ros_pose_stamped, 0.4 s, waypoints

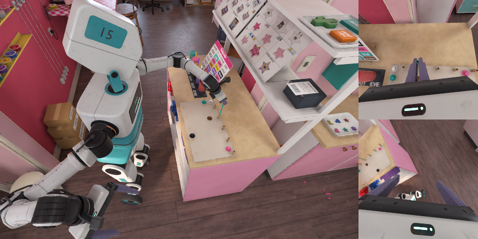R 211 -466 1191, 42 19 -89, -33 -88 -34, 128. L 634 240 1039, 51 25 -82, 43 -90 0, 6. Base. Camera 378 -573 1878, -2 61 -80, 100 9 4
right_pose: {position: {x: 0.2107, y: -0.4659, z: 1.1913}, orientation: {x: -0.950, y: 0.203, z: -0.192, w: 0.140}}
right_gripper: {position: 0.1280}
left_pose: {position: {x: 0.6343, y: 0.2402, z: 1.0387}, orientation: {x: -0.930, y: -0.212, z: -0.291, w: 0.067}}
left_gripper: {position: 0.0063}
base: {forward: 0.0000, left: 0.0000, turn_left: 0.000}

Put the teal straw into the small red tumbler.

right_pose: {position: {x: 0.2106, y: -0.4659, z: 1.1913}, orientation: {x: -0.950, y: 0.203, z: -0.192, w: 0.140}}
left_pose: {position: {x: 0.6250, y: 0.2514, z: 1.0818}, orientation: {x: -0.930, y: -0.213, z: -0.291, w: 0.068}}
left_gripper: {position: 0.0000}
